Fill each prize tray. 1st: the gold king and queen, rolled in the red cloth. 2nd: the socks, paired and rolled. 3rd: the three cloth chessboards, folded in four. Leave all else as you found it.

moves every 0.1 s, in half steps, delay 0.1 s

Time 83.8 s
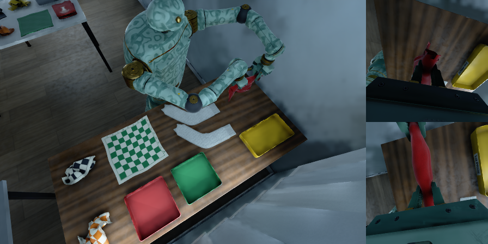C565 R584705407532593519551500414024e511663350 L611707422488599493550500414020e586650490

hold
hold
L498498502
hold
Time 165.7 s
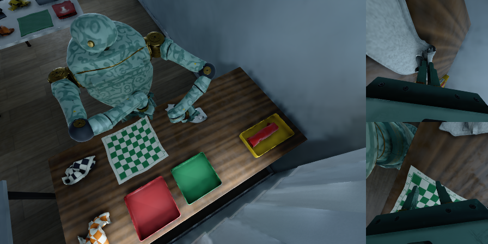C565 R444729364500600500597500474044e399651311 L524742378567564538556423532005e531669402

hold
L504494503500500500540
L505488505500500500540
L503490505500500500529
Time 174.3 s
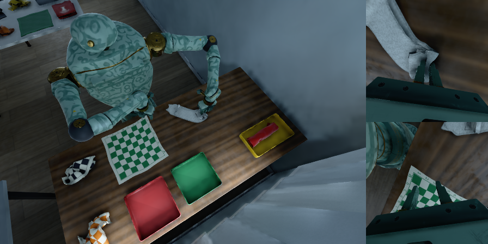C565 R444729364500600500597500474044e399651311 L532749382484598492588518545012e538670454

hold
L500506500502500498497
hold
L500506500500500500500
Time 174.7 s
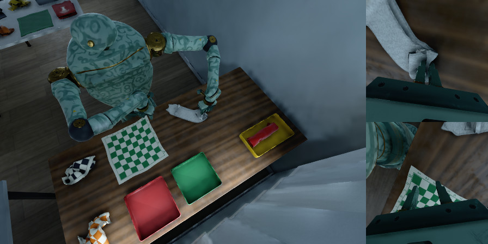C565 R444729364500600500597500474044e399651311 L532749382484598492588517545009e538670454

hold
L500506500500500500497
hold
hold
hold
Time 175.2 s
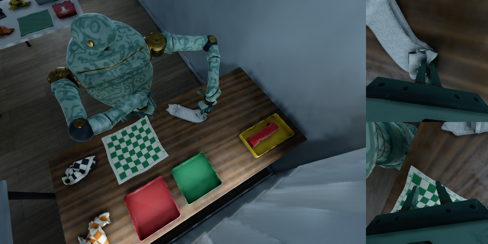C565 R444729364500600500597500474044e399651311 L532749382484598492588518545008e538670454

L500492502506500489500
L502476502512500478500
L502470500515500472500
L502470500515500472500
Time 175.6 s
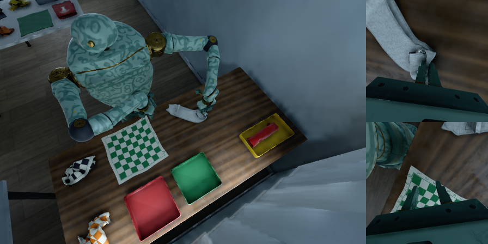C565 R444729364500600500597500474044e399651311 L532745382497600499589504546008e538669452

L502474500515502472500
L500478500513506472500
L498482500513506474500
L496484499513508474500
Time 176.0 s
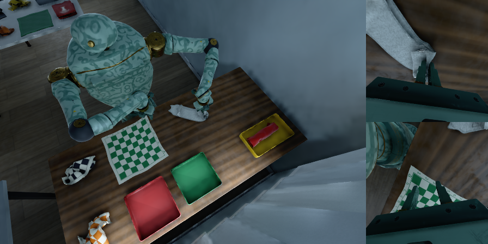C565 R444729364500600500597500474044e399651311 L533740382517598508589481542007e539669447

L496486497513508474500
L496486497513508474500
L494488497513508474500
L492490499513508472500
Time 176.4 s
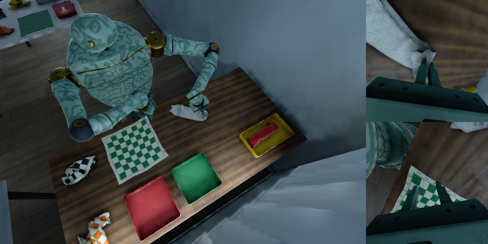C565 R444729364500600500597500474044e399651311 L532737381537592514585460534007e539671438

L492494499511508471500
L494496497509508473500
L492498497509510473500
L492500497509510473500
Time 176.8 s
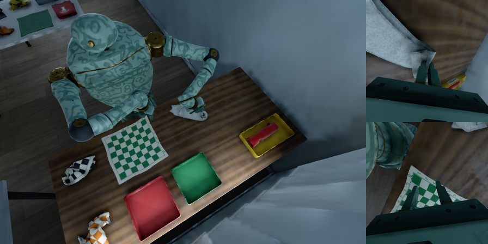C565 R444729364500600500597500474044e399651311 L531736381556581517577441525007e539672429

L490502496509510473500e491496444
L488504496509510473500e489488435
L487504494509510473500e484482426
L485506495508510475500
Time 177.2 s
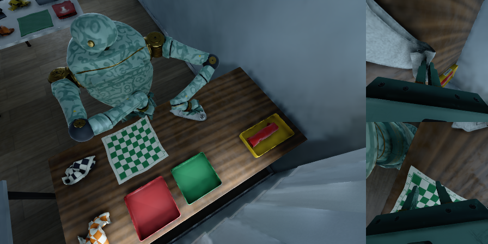C565 R444729364500600500597500474044e399650311 L528737379572567517565426516007e536670416

L477508494506514479500
L467512490502518486500e476496439
L461514489501520494500e477496445
L459514491502518498500
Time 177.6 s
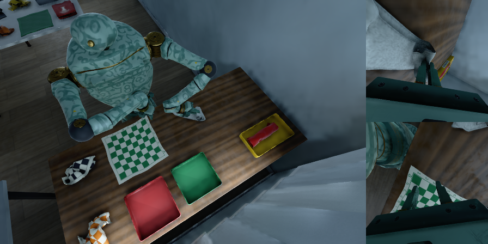C565 R444729364500600500597500474044e399651311 L522739377581558508558418506007e531669402

L456512495501516504500
L458508497498514510500
L474504498499510508500
L490502500
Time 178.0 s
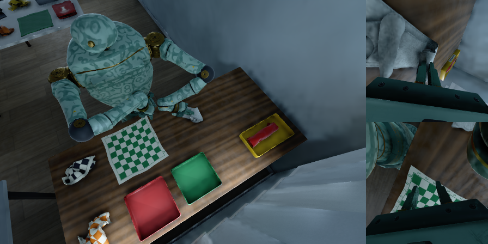C565 R444729364500600500597500474044e399651311 L514741376579561500561421500007e529670398

hold
hold
hold
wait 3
L500498500500500500540
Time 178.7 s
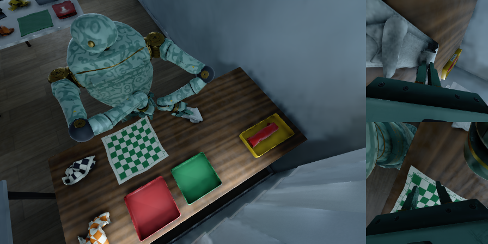C565 R444729364500600500597500474044e399651311 L514742376579561500561421500007e529670398

L504492501500500500540
L508488499500500500531
L506490501
hold
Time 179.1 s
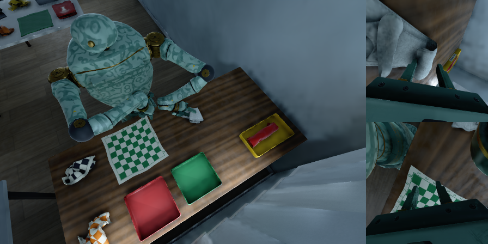C565 R444729364500600500597500474044e399651311 L515740376579562500562421500052e530669400

hold
hold
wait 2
L490492500
L480484501
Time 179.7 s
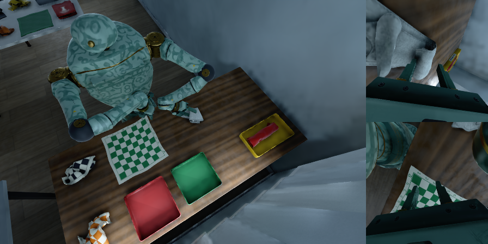C565 R444729364500600500597500474044e399651311 L515740376579561500561421500052e530669399

L476482500
L482486499
hold
hold
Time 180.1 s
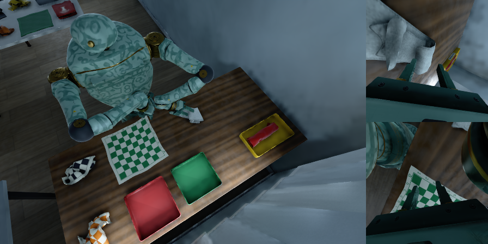C565 R444729364500600500597500474044e399651311 L511737376579561500561421500052e527665394

hold
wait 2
R480492474500492500500 L505492505501498516495
R460486449500484500500 L511484508501496531500e554518602
R451484439500480500500 L515480509498496536495
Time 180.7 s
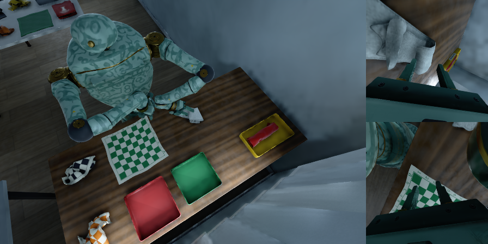C565 R442728361500600500597500476044e397650310 L511736376576565501565424500051e529665398

R451484439500478500500 L515482509498496536500
R451486439500478500500 L515486507498496536500
R451486439500480500500 L515492507498496534500
R451484439498480500500 L515496507498498534500
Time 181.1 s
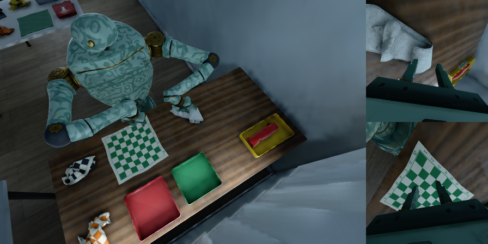C565 R431725346500600501600500494044e376643302 L515732378553585503585447504046e539668426

R452484437498480500500 L515498507498498536500
R453484439500480502500 L517500505496498536500
R454484437500480502500 L517504505496498536500
R451484439500480502500 L515506505496496536500
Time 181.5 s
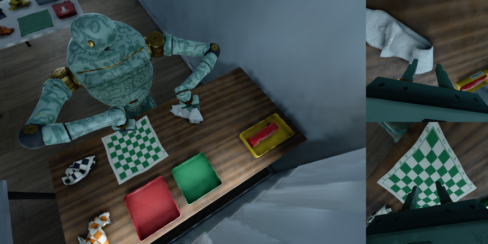C565 R422722335501600501600499507044e363640301 L518732379531595503595468506046e540668438

R451484439498480500500 L516508503496496536500
R451484439498480500500 L518510503496498536500
R452486437500480502500 L520512503496498536500
R454486437500480502500 L520516501496498534500
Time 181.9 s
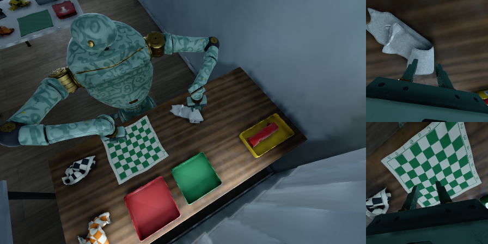C565 R411718321501600500597499522044e346637302 L522734380505600501599495509046e539666448

R457486442498482500500 L518518501497496532500
R471490465498488500500 L512510502497498520500
hold
L500500502
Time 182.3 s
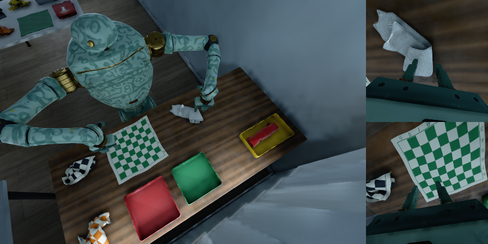C565 R403716310501600500594499535044e334636305 L526738380482598498598518511046e539667452

hold
R500500500
hold
L500508500
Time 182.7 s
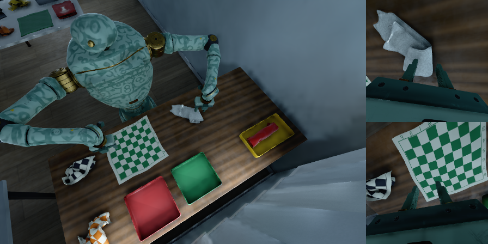C565 R403716310500600500594500535044e334636305 L525738381483598498598517511046e539667452

L498520500
L498530500
L498532500
L498532500
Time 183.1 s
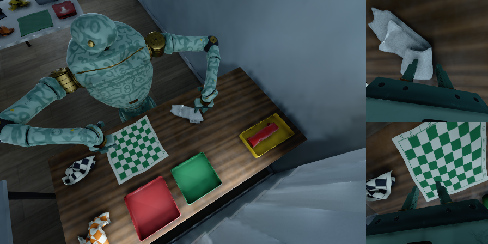C565 R403716310500600500594500534044e335636305 L525744380483598498598517511046e538669451

L498532500
L500526500
L500512500
hold
